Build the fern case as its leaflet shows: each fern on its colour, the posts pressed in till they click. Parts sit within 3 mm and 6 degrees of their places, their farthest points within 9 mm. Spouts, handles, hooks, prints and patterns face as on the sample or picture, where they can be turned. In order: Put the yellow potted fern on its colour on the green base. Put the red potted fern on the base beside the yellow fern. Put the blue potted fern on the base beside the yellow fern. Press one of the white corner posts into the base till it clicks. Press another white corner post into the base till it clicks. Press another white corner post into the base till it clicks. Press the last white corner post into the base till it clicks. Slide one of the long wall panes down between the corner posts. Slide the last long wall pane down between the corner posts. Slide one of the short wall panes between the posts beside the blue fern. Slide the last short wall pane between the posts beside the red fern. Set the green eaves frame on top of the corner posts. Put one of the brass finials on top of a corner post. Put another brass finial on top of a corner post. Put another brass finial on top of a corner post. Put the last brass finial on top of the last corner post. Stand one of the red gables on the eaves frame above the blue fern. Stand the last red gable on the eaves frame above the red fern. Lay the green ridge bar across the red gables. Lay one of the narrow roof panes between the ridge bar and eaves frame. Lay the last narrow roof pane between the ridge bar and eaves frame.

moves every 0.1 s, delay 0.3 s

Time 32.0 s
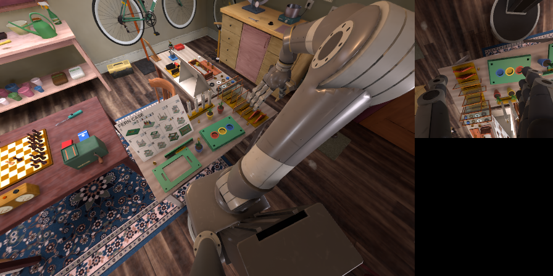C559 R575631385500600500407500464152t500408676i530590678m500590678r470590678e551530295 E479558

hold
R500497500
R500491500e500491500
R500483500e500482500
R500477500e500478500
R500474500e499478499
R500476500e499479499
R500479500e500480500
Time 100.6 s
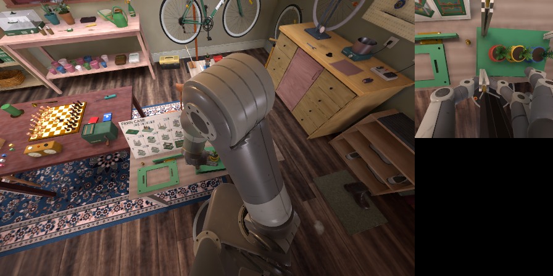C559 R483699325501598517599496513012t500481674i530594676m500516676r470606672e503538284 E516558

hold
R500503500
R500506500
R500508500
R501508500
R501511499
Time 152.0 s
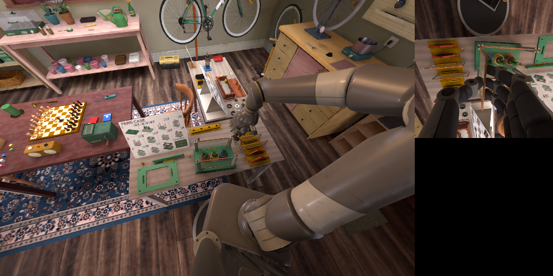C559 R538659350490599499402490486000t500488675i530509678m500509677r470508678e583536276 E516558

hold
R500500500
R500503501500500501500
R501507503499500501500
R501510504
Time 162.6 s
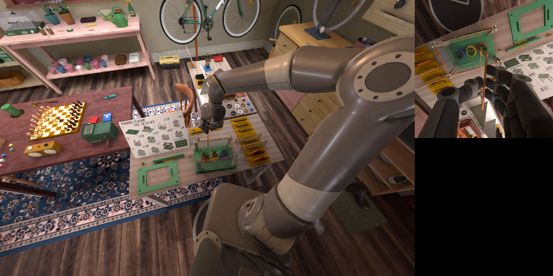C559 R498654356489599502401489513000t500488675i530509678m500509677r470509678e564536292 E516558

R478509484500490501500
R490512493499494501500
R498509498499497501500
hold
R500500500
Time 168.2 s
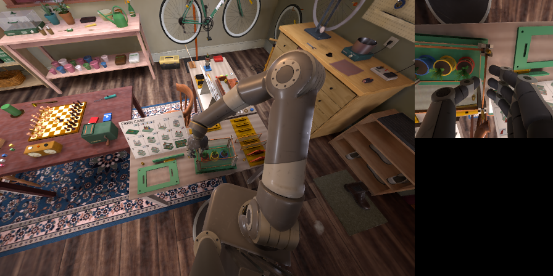C559 R480697343488599499402488485015t500479676i530518678m500518678r470518678e548554320 E516558

R464497482498522498500
R456509480498526498500
R456513479499527498500e453505501
R458514478499528498500
R458514478499528499500
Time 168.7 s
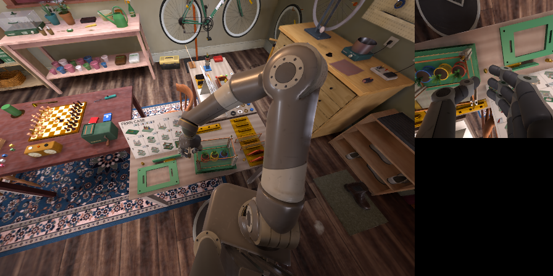C559 R469688337490600500401490508016t500479676i530518678m500518678r470518678e542548313 E516558

R457514479499528499500
R458514479499528499500
R458514479499528499500
R458514479499528499500
R457514479499528498500
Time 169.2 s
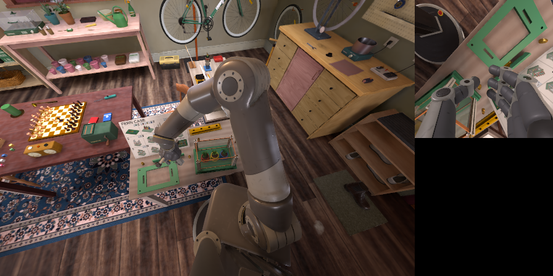C559 R445697326495600502419495558016t500479676i530519678m500518678r470518678e515552313 E516558

R458515479499528498500
R461520480499526499500
R467526483499521500500
R480533490500512500500
R492537496500504501500
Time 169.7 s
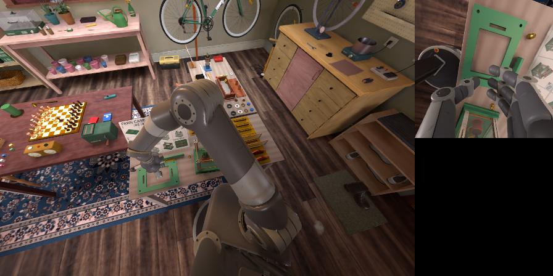C559 R422705314500600501460499592016t500479676i530519678m500518678r470518678e491562307 E516558

R499529500e491520506
R501518501e496513505
R501508501e498506502
R501503500e499502501
hold
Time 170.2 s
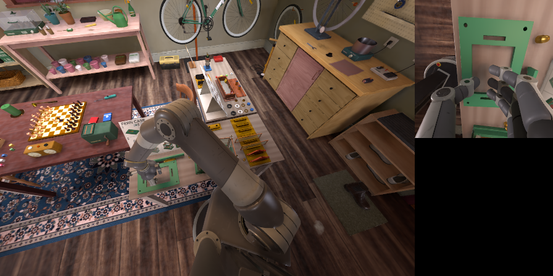C559 R414722310501600500475500597016t500479676i530519678m500518678r470518678e477576306 E516558

hold
hold
R500500500
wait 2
R500508501
R500516501
R500521501
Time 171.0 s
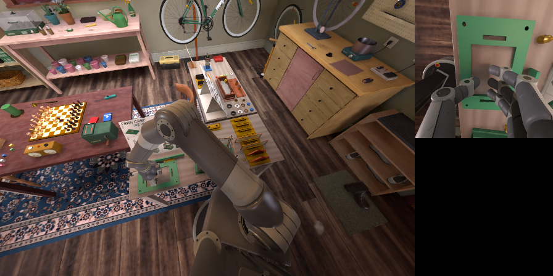C559 R414723310500600500475500597016t500479676i530519678m500518678r470518678e477578306 E516558

R500520499
R501513496
R503506492
R504502490
R503500489
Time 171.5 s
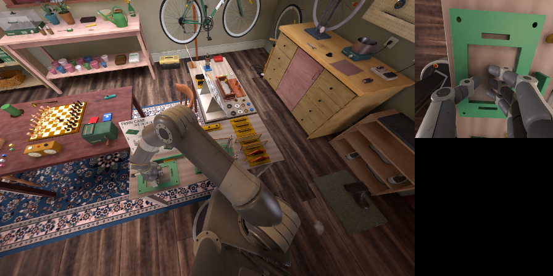C559 R414732311500600500475500597016t500479676i530519678m500518678r470518678e474584307 E516558

R503500488
R503500488
R503500489t500498501
R503500491t500497501
R501498495
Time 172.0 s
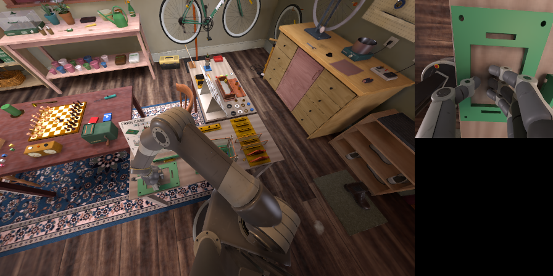C559 R415733306500600500475500597014t500481675i530519678m500518678r470518678e472583305 E516558

R500497500
hold
hold
Rt500501500
hold
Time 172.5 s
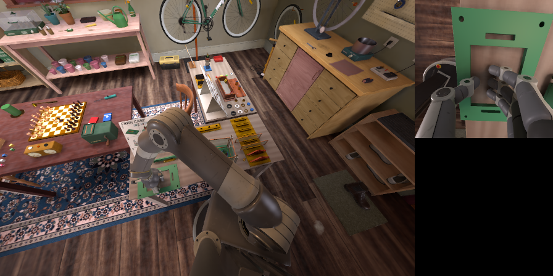C559 R416733302500600500475500597016t500479676i530519678m500518678r470518678e472581303 E516558

R500498500
R500491501
R499482502501500500500
R496473506
R493470510501501500500t500496500i500504500m500504500r500504500
R493485511t500488500i500512500m500512500r500512500
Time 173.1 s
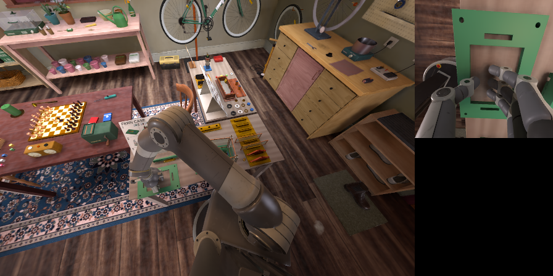C559 R416730303500600500475500597016t500479676i530519678m500518678r470518678e473580303 E516558

R496503507t500480500i500520500m500520500r500519500
R498508502t500475500i500525500m500522501r500521500
R499503501t500472499i500525500m500525500r500524500
Rt500471500i500527500m500528500r500528500
Rt500475499i500527499m500529499r500530499
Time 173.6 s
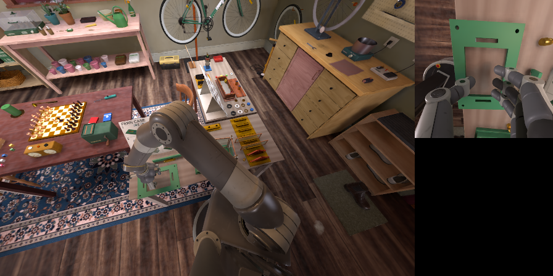C559 R413723307500600501476499597044t500466676i530533678m500533678r470533679e475576303 E516558

Rt500474500i500527500m500528500r500529499
Rt500470499i500527499m500527499r500528499
Ri500515500m500515500r500515500
Rt500487499i500507500m500508500r500507500
Ri500504500m500503500r500503500
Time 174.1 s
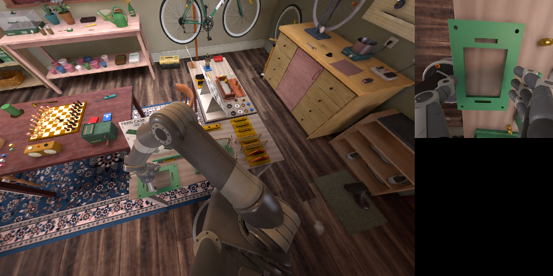C559 R413723307500600501476499597127t500426677i530576679m500577679r470576679e475576303 E516558

Rt500498500i500503500
Rm500501500r500502500
Rt500495498i500505498m500505498r500505498
Rt500486491i500514492m500514492r500514492
Rt500477484i500520488m500520488r500519488
Rt500477483i500522485m500523485r500519488
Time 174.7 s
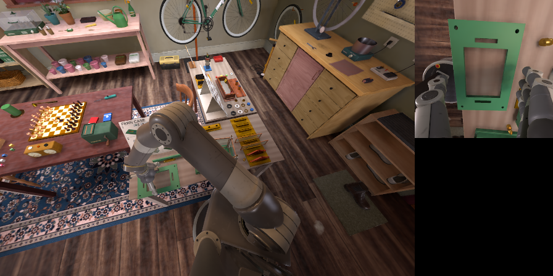C559 R413723307500600501476499597152t500407676i530591678m500590678r470591678e475576303 E516558

Rt500484486m500516488r500516488
Rt500492492i500509493
hold
hold
R500503500t500503503i500495502m500495502r500495502e500503502
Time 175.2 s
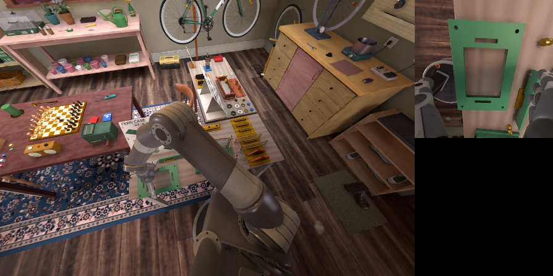C559 R413723307500600501476499597152t500384660i530615663m500615663r470613664e475576303 E516558

R500505500t500511510i500487508m500487509r500487509e499505503
R500506501i500487509m500488509e498505502
R500506501501499500500t500511509i500490507m500496503r500495504e498504500
R500507500t500505504m500496502r500496502
R500508500t500501501i500499501m500497502
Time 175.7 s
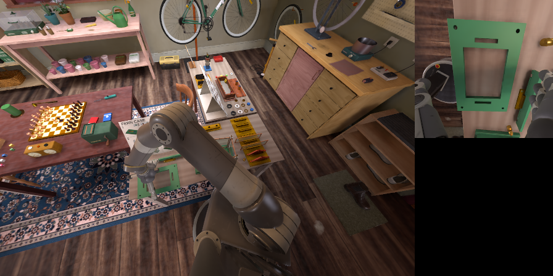C559 R413724307500600501476499597152t500384659i530613663m500612664r470611664e475577304 E516558

R500514501t500504502i500497501m500495503r500495503
R500519501t500502502i500499501m500499500r500501500
R500518500t500506503i500497501m500499500r500499500
R500514500t500502502i500499502m500498502r500498502
R500508500500500501500t500509506i500490506m500491506r500489507
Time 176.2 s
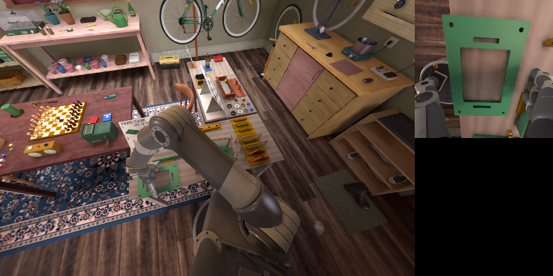C559 R413729308500600502475498597152t500393667i530603670m500603670r470603670e473581304 E516558

R501504500t500510507i500490507m500490507
Rt500506503i500496502m500498501r500498501
R501501499t500515506i500493503m500494502r500495502
Rt500524509i500487505m500489504r500489504
Rt500525509i500484506m500486505r500486505
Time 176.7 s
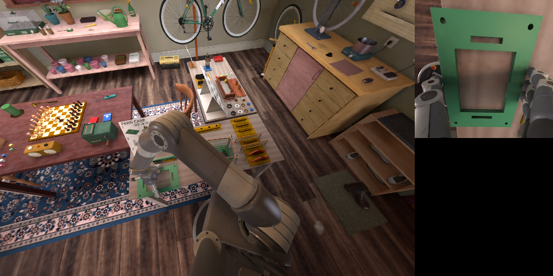C559 R413736308499600502475498597152t500400672i530596675m500596675r470596675e471586304 E516558

Rt500525509i500483506m500485506r500485506
Rt500526509i500483506m500485506r500485506
Rm500485506
hold
R501501499
R501500499
R501499499
R500498500
R500496500
R500495500
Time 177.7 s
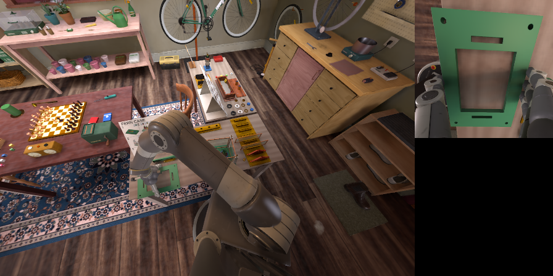C559 R413735308499600502475498597152t500404674i530596675m500595675r470595675e471585304 E516558

R500494500
R500488500
R501479500
R504466501500501500500
R508456503
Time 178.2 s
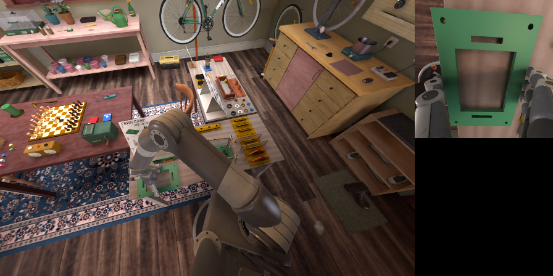C559 R413733307499600502475498597152t500404674i530595675m500595675r470595675e471584304 E516558

R515451506500501500500
R522452509
R528456511500502499500
R533460514e537468502
R536462515499501499500
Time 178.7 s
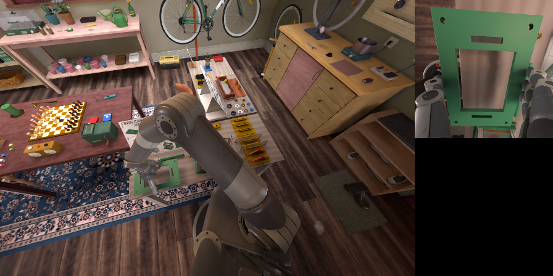C559 R418712310499600503476497597152t500404674i530595675m500595675r470595675e480569303 E516558

R539464516499502499500
R539465516
R539465516
R541468517500502499500
R543471518t500525508i500483506r500485505
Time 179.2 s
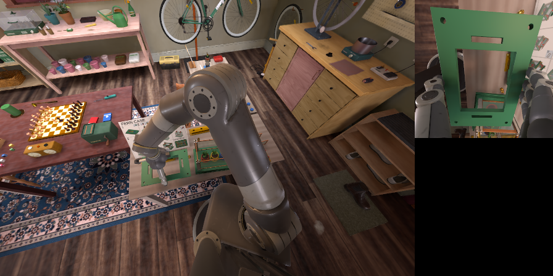C559 R437691317499600502479497598152t500404674i530595675m500595675r470595675e501550302 E516558

R544477519499501500500
R547483520499502500500
R549490521
R549496521500501499500
R549503521500502499500
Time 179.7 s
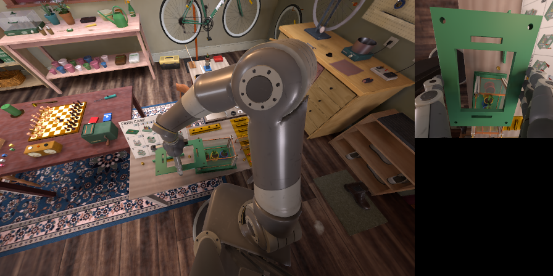C559 R460675327499600502481497598152t500403673i530595676m500595675r470594675e522537295 E516558

R549507521
R549510521
R548511520500502499500
R545513519
R539515516
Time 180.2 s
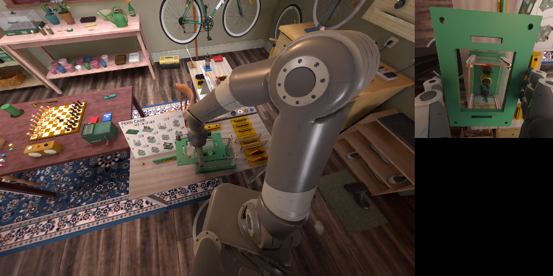C559 R487676338499600502484498599152t500403673i530595676m500595675r470594675e535533291 E516558

R525516510500501500500
R510514504e505507513
R503508501
R500503500
hold
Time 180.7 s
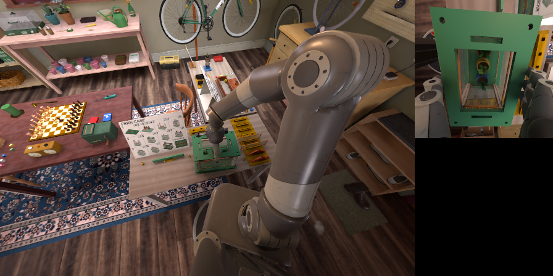C559 R507684346499600502486498599152t500403673i530595676m500595676r470594675e543536297 E516558

hold
hold
R500503499501500499500
R500507499502501499500
R500508499
R500507500
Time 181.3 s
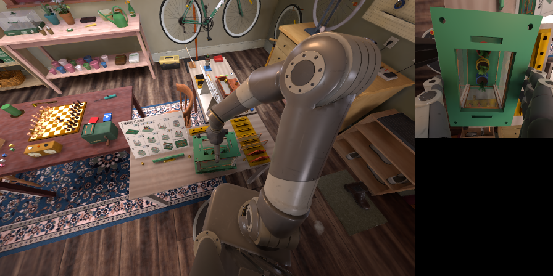C559 R507686347499600502486498599152t500403673i530595676m500595676r470594675e544537299 E516558

R501507500
R500507500
R500507500
R500506500
R500503500
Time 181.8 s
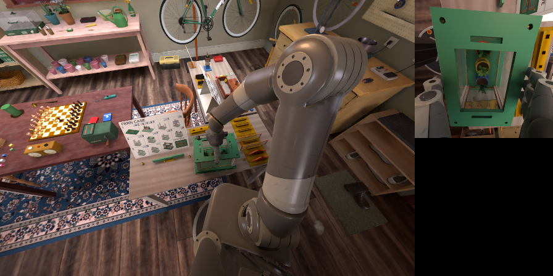C559 R507690347500600504487496599152t500403673i530595676m500595675r470594675e541539302 E516558

hold
hold
R500501500t500519507i500488504m500490503r500489504
Rt500506503i500496502m500497502r500496502
R500501500t500499500i500501500m500501500r500501500
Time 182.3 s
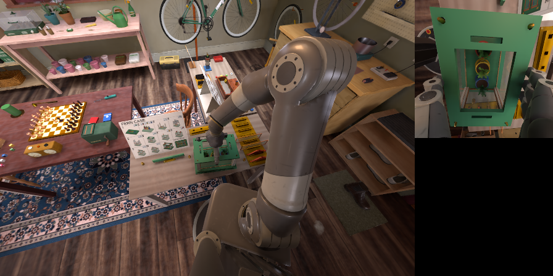C559 R507693347500600504487496599152t500403673i530595676m500595676r470594675e541540304 E516558

Rt500498499i500502499m500502499r500502499
Rt500498499i500503498m500503498r500503498
R501500500t500497498i500504497m500504497r500504497
R501499500t500493495i500506496m500506496r500507495
R500497500t500495496r500504497
R500493499t500497498r500503499
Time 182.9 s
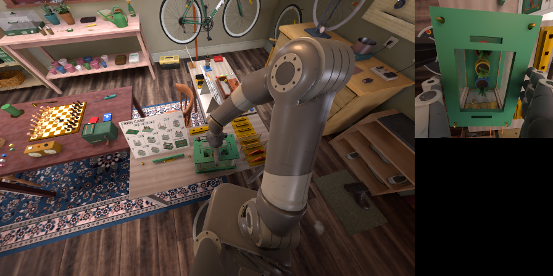C559 R507694347500600503487497599152t500400672i530597674m500597674r470597674e540540304 E516558

R500489499
R500483500r500501500
R500480500
R500483500
R500489500
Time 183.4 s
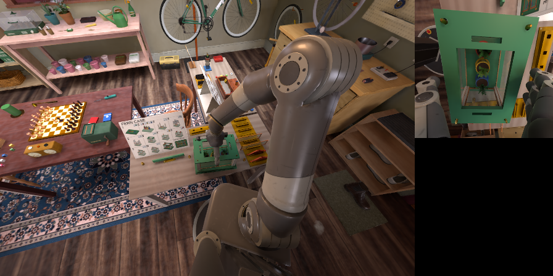C559 R507691346500600504487496599152t500395668i530603671m500603671r470603671e541539302 E516558

R500494500
hold
hold
hold
Ri500501499r500501499
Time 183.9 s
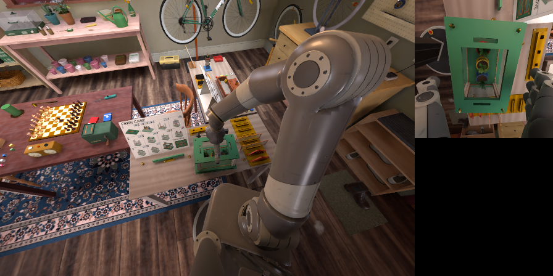C559 R507683346500600504487496599152t500395668i530603671m500603670r470603671e543535296 E516558

Rt500504502i500507496m500497502r500507496
Rt500508505i500509495m500492505r500510494
Rt500511507i500514492m500489507r500514492
Rt500510506i500516490m500491506r500515490
Rm500494503
Rt500503502
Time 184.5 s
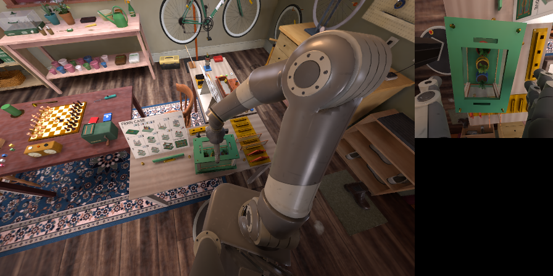C559 R507683346500600504487496599152t500399671i530610666m500598674r470611666e543535296 E516558

Ri500501499r500502498
hold
R499497500500498500500
R497491501499496500500
R493489501498490501500t500509500m500491500
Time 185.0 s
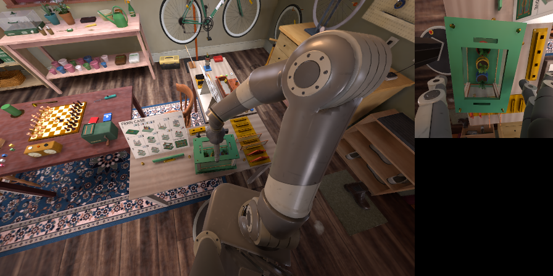C559 R507683346500600504487496599152t500407676i530624658m500590678r470624657e543535296 E516558

R488493501497480503500t500512500m500488500
R486497502496474503500t500511499m500489500
R485499503495472504500t500509499m500489500
R484499502495472504500t500507500m500489500
R485499502496472504500t500507500m500489500
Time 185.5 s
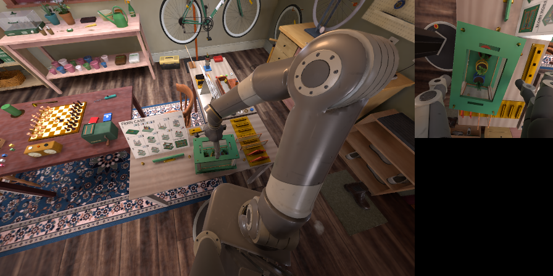C559 R503680347497600500465499594139t500417677i530623659m500580678r470624657e545535296 E516558

R485499502496472504500t500507500m500489500e512515519
R484499502495472504500t500507500m500489500e511517521
R484499502495471504500t500507500m500489500e507517521
R484499502496471504500t500508499m500488500e503517520
R483499502496472503500t500509499m500488500e500518519
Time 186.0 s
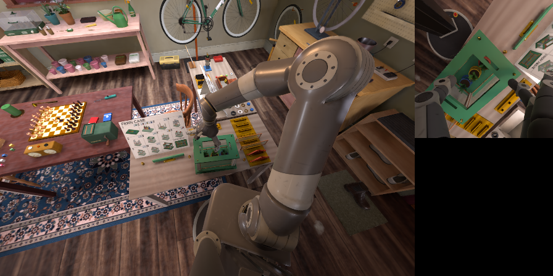C559 R494679348493599489421502561112t500428676i530623659m500563678r470624657e552542305 E516558

R484499502496472503500t500509500m500488500
R484500502495472502500t500509500m500488500
R484500502495472499500t500510500m500488500
R483499501496472497500t500510500m500488500
R482499501496472496500t500509500m500488500
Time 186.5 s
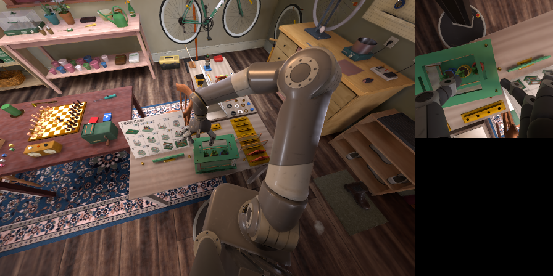C559 R486678349496597477401499510082t500439676i530623659m500545678r470624657e553551316 E516558

R483499501495472496500t500512500m500489500
R484499502495472496500t500512500m500494500
R483500501496472496500t500512500m500496500
R483500500496471496500t500512500
R484499500496471497500t500513500
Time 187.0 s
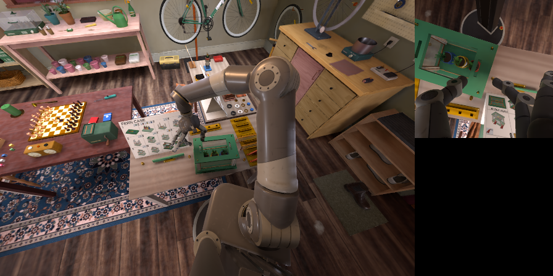C559 R477677349516594471410502457050t500454676i530623659m500527678r470624657e540560325 E516558

R484500501496472497500t500502499m500496499
R484502501496472496500t500508497i500499501m500485495r500496503
R484504500496472496500t500503500i500502498m500499500r500501500
R486511500497478497500t500508499i500499500m500493498r500498502
R490520500t500500501i500502498m500508502r500502499e485518506
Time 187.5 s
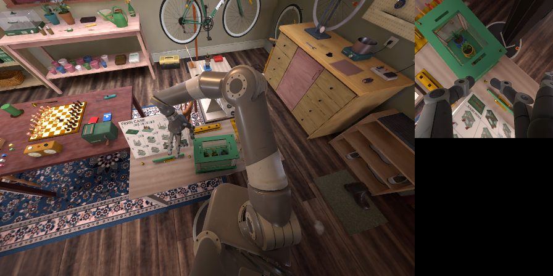C559 R468677350537590478446501416032t500467676i530623659m500523678r470624657e522567327 E516558

R495532501500498500500t500501501i500504496
R498543501t500500501i500503497
R499549500i500505496
R500552500t500501500
R501550500e493534511
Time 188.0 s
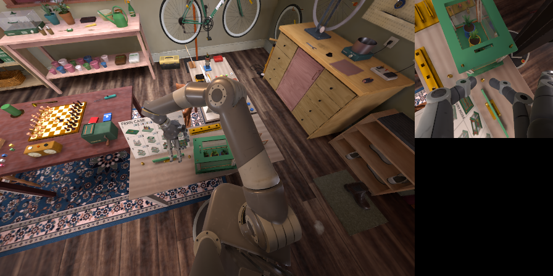C559 R463689351545588484469499405027t500472676i530621660m500523677r470625657e511576329 E516558

R501547500e496533510
R500538500
R500526500
R500514500
R501505500
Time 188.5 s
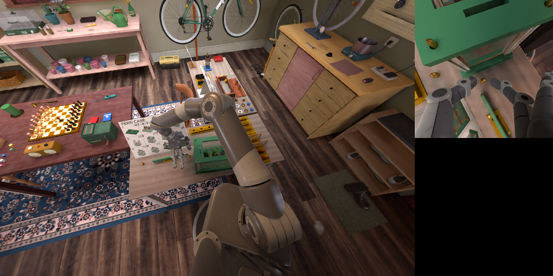C559 R463716350545588484468499405028t500473676i530623658m500524678r470625657e506594334 E516558

hold
R500500500500500500500
hold
hold
hold
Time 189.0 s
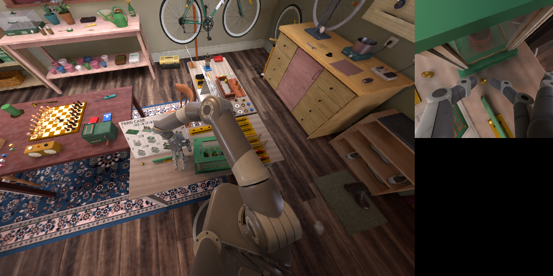C559 R463722351544588485468499405028t500473676i530623658m500524678r470625657e505599335 E516558

R501505499
R501511499
R500516499499499500500
R500518500
R500516499
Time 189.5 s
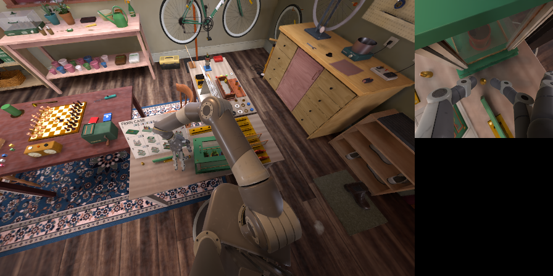C559 R463724351545588484468499405028t500473676i530623658m500524678r470625657e504600335 E516558

R500511500t500504500i500501499m500497500
R501507500t500512500m500489500
R500503500t500503499m500496499r500499501
R500501500t500502500i500502498m500498500r500499500
Rt500501500m500499500
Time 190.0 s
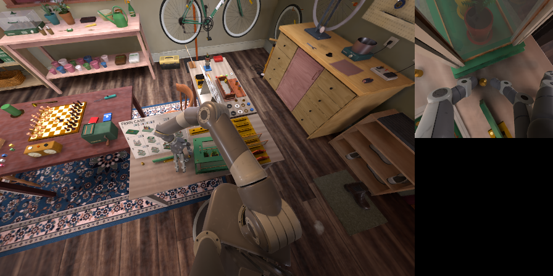C559 R463732350545588484469498405024t500475676i530623659m500523678r470625657e503606336 E516558

Rt500506499i500500499m500491498r500499501
R500500500t500510497i500497503m500485495r500498502
Rt500511496i500493505m500484494r500495504
Rt500511496i500493506m500485494r500491507
R500498500t500511496i500492506m500484494r500491506
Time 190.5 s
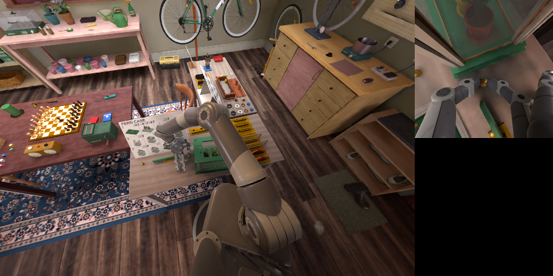C559 R463732350545588484469498405012t500480676i530620661m500516677r470620661e502607336 E516558

R501492500i500492505r500493505
R501482500i500493505r500493504
R500469500i500495503r500492505e508478499
R500459500i500495503e510472498
R500453500i500499501r500494503
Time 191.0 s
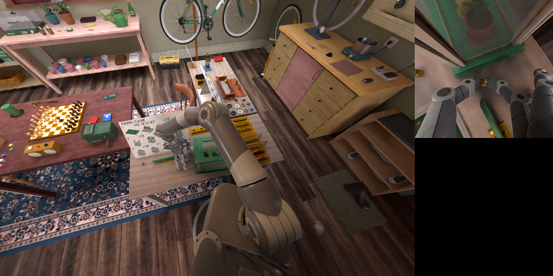C559 R463730350545588484469499405011t500481675i530608670m500516677r470610669e503605336 E516558

R500451500i500498501
R500450500i500499500r500497501
R501450500i500500499r500496502
R502450501500502500500i500498501r500496502e510471491
R504451503500503499500i500495502r500496502e512474491
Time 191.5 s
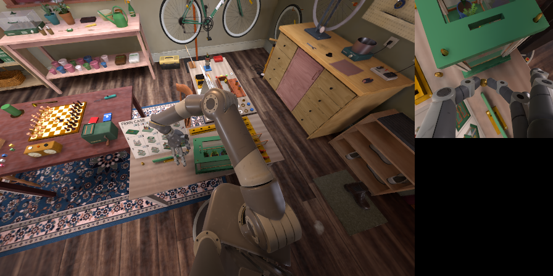C559 R463706351544588485469499405011t500481675i530603673m500516677r470600674e507589334 E516558

R512456509499504499500
R520465515499504499500
R527485521500503499500i500496502
R528503521500502500500
R519513514500502500500
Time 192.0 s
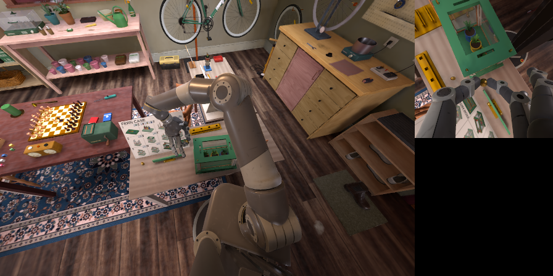C559 R467680353543588482465498406011t500481675i530598675m500516677r470595676e514573328 E516558

R508513506500501499500
R502508501
R500503500
hold
hold
